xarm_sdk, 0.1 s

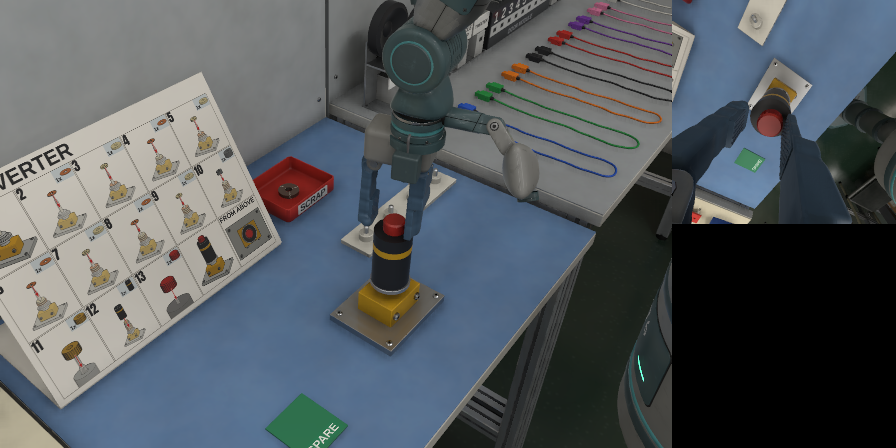R 482 -57 171, 1 1 -100, -100 3 -1, 44. Base. Camera 334 632 748, 26 -73 -64, -94 -34 1
arm.set_servo_cartesian([482.1, -57.5, 170.8, -179.7, 0.4, -91.7])
arm.set_gripper_position(418)
base.move(0.0, 0.0, 0.0)

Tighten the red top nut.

arm.set_servo_cartesian([484.0, -66.0, 170.7, -180.1, -0.1, -62.2])
base.move(0.2, -0.1, 0.0)
